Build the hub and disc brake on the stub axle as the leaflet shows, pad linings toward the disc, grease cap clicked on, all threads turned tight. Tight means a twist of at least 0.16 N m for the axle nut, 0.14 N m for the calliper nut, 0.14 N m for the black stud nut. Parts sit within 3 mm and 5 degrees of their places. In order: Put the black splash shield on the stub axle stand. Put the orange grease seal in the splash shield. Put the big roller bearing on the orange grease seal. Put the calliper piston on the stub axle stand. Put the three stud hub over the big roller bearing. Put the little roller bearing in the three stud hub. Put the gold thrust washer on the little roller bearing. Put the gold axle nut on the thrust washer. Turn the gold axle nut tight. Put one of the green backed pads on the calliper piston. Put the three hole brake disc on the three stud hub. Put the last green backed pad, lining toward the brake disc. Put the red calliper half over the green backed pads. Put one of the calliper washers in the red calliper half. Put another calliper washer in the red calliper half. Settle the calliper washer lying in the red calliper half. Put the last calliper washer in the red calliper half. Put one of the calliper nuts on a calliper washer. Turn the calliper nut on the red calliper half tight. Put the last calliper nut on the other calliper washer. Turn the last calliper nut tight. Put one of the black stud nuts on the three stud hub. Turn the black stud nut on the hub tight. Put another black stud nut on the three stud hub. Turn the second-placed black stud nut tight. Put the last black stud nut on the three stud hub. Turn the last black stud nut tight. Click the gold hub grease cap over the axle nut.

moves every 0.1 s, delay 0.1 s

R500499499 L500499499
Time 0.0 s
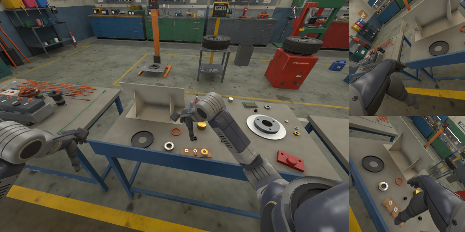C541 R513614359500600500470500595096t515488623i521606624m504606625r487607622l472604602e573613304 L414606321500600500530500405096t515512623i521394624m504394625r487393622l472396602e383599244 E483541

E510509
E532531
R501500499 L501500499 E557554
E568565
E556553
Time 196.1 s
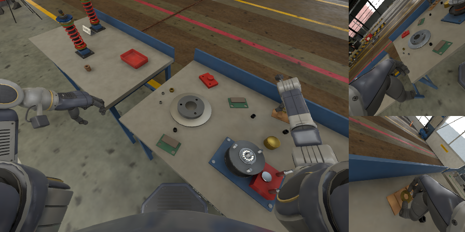C557 R645651356506600501600494506017t517524606i517569608m506545565r490541558l478541552e601603276 L421610320500600500429500430052t515487624i524420625m506420625r490460566l479461559e388604243 E500557

R457461499499479500500
R445466499499478500500e501506487
R438472500500476500500e500505490
R436476500500475501500e498505494
R435478500499474501500e497504498
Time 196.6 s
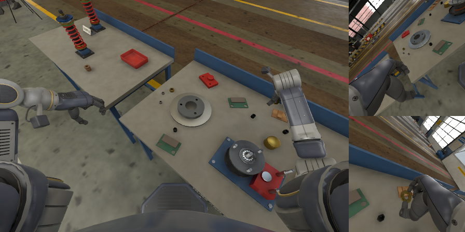C557 R618632356506600503589494545017t517524606i517569608m506545564r490542558l478541552e603606268 L421610320500600500429500430052t515487624i524420625m506420625r490460566l479461559e388604243 E500557

R435478500499472500500e498501502
R435478500500471501500e499498505
R435479500500471501500e500496510
R435478500500471501500e500493515
R435478501500471501500e498490520
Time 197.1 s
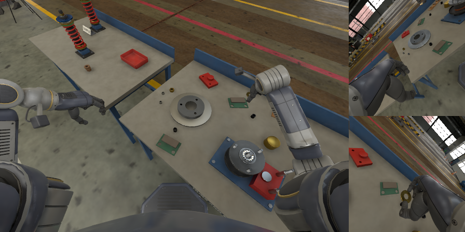C557 R583621356503600505554494584017t517524606i517569608m506545564r490542558l478541552e602606269 L421610320500600501429500430052t515487624i524420625m506420625r490460566l479461559e388604243 E500557

R436478501500472500500e496488525
R436478500500473500500e494487529
R436477500500474501500e491485532
R436477500500474501500e488483534
R436478500500476501500e483482535
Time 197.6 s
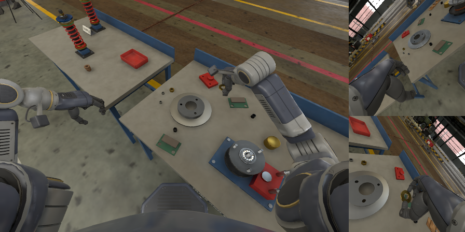C557 R548609356501600505506495600017t517524606i517569608m506545564r490542558l478541552e600600283 L421610320500600501429500430052t515487624i524420625m506420625r490460566l479461559e388604243 E500557

R437478500500478501500e479481536
R441479500500481501500e476481534
R447481499500484501500e475483529
R460486499500489501500e480486521
R474491499500493500500
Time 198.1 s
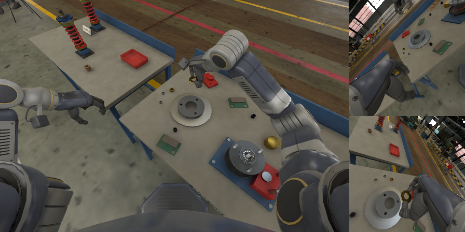C557 R516598356499600505470495595017t517524606i517569608m506545564r490542558l478541552e588590301 L421610320500600501429500430052t515487624i524420625m506420625r490460566l479461559e389604243 E500557

R489495499
R498498499
hold
hold
hold
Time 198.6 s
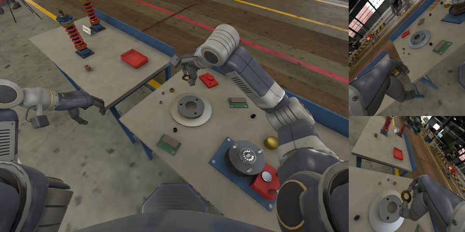C557 R511596357499600504466495594017t517524606i517569608m506545564r490542558l478541552e584587305 L421610320500600501429500430052t515487624i524420625m506420625r490460566l479461559e389604243 E500557

R501499499
hold
R502499499
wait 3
B499500497
B496501489
